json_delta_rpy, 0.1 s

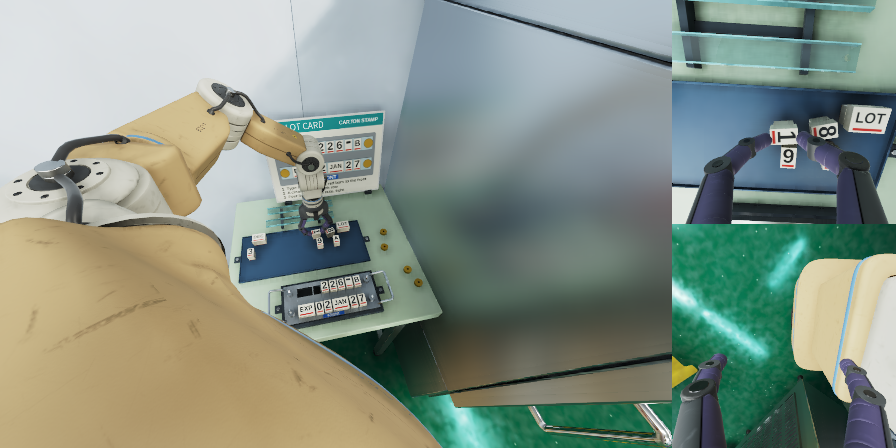R -3 -303 597, 0 0 -100, 0 100 0, 126, tips 0 -74 146, 0 74 147. L 371 433 900, 0 1 -100, 86 -50 0, 27, tips 0 22 146, 0 -21 146. Base. Head 43 50. Camera 70 54 1523, 46 44 -77, 68 -73 0

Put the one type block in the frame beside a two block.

{"left": {"position": {"x": -4.5, "y": -4.8, "z": 12.4}, "rotation": {"roll": 0.2, "pitch": 0.0, "yaw": 4.5}, "grip": 0.10, "thumb": {"thumb_x": 0.0, "thumb_y": -1.4, "thumb_z": -0.2}}}
